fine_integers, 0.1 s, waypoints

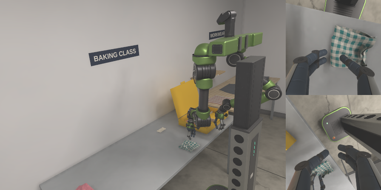R 171 -172 139, -9 25 -96, -94 31 17, 22, tips 0 -20 145, 12 20 146, -12 19 147. L 338 7 69, 0 -8 -100, -14 99 -8, 32, tips 0 25 146, 12 -24 147, -12 -24 146. Base. Camera -563 1288 1040, 72 -61 -32, -67 -74 -10
17055,-17151,13919,-17674,24794,3939,2204,0,-2004,14542,1152,1954,14647,-1152,1865,14676,33820,732,6871,2276,-31251,1280,3175,0,2493,14557,1151,-2391,14661,-1152,-2394,14643,0,0,0

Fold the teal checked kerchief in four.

17038,-17151,13925,-17647,24754,3924,2231,0,-1998,14546,1151,1958,14654,-1152,1855,14681,33676,621,4249,2271,-31345,347,3142,0,2500,14553,1152,-2401,14655,-1152,-2404,14637,13,-18,1
